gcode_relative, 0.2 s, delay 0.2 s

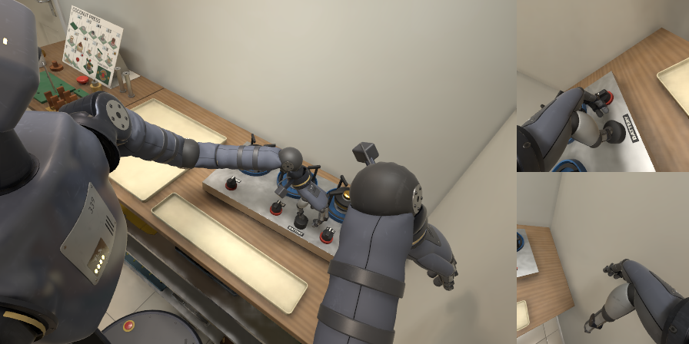R 603 -60 434, 0 0 -100, 100 0 0, 96, tips 15 -12 123, 21 106 124, 4 106 125, -13 107 122, -28 104 102. L 586 272 101, 0 0 -100, -88 48 0, 27, tips 15 -26 124, 24 -67 125, 7 -67 125, -10 -40 66, -21 -39 59. Base. Camera 323 -285 871, 10 70 -71, 99 -6 9

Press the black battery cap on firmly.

T2 G91 G1 X-0.1 Y0.1 Z27.9 A0.0 B0.0 C0.0 S63.1
T2 M100 (thumb) -0.1 17.4 0.1
T2 M100 (index) 0.0 -12.5 0.0
T2 M100 (middle) 0.0 -12.0 0.0
